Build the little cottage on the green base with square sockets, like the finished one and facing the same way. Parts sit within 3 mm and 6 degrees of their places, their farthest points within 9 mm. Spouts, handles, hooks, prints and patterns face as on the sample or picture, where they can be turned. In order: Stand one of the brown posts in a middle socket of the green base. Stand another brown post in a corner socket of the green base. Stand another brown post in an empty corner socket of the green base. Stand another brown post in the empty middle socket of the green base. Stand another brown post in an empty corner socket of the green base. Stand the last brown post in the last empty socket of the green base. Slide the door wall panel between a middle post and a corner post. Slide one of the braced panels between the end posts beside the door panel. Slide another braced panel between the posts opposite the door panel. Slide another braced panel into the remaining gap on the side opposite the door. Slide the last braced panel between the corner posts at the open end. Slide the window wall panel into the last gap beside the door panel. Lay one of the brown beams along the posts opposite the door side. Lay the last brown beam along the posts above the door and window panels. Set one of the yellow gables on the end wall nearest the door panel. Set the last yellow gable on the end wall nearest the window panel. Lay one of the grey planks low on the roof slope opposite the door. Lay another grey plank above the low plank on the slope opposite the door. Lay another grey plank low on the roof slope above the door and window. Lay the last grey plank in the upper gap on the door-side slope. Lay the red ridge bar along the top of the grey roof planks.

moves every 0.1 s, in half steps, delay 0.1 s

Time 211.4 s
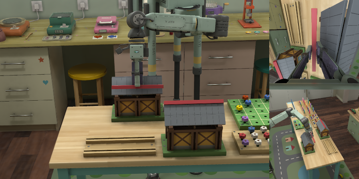C524 R498666627499593464502536593013e584625671

R499456550466498500500
R499460546466498500500
R500468539466498500500
R498476538468498500500e500476510
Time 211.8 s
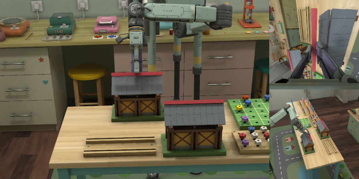C524 R498657637499581441501559581013e588616675

R498484538473498500500e495482507
R498506530e496492502
R501526520496500499500
R499524509
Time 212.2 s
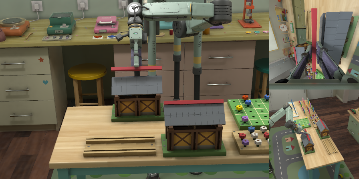C524 R498656644499571429500571571013e588612677

hold
hold
hold
R502512501
R500522503501500498500
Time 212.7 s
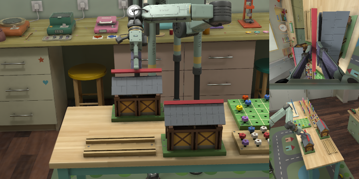C524 R497658644499571429500571571013e588613677

R499524502
R499518502
R500512500
R500506500
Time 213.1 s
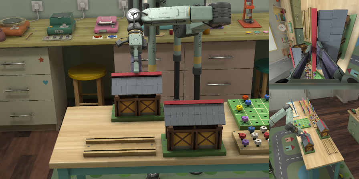C524 R497662645500571430501570571013e587614676

R500504500
hold
hold
hold
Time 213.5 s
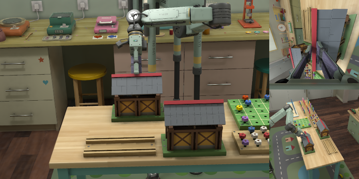C524 R497663645499571430501570571013e587615676

R500500500500500500511
hold
hold
hold
hold
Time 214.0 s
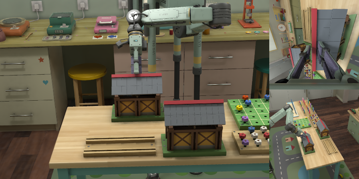C524 R497663645499571430501570571024e587615676

hold
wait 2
R500488510
R501476523500500500540
R501462533500500500540
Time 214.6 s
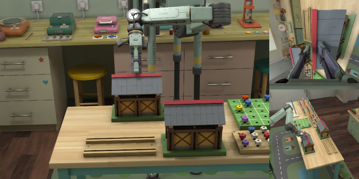C524 R497662646499571430501570571024e587614676

R499452536500500500540
R498442540500500500540
R498438540500500500540
R500448534500498500540
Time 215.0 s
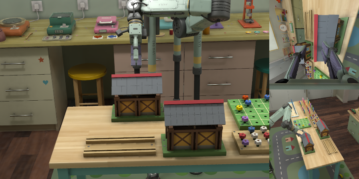C524 R497651654499571429501571571053e587609678

R499466522501498498532
R500484510
R500496503500500500500
R500500500
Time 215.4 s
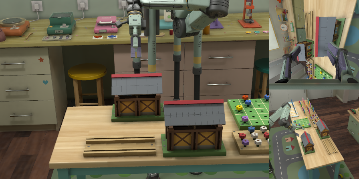C524 R498645658500571430501570571089e585604680

hold
hold
hold
hold
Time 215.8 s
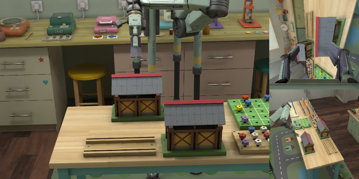C524 R497645658500571430500570571090e585604680

hold
hold
hold
hold
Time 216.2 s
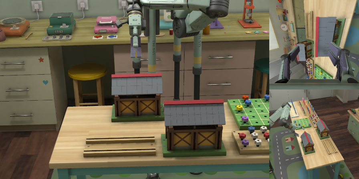C524 R497645658500571430500570571090e585604680

done
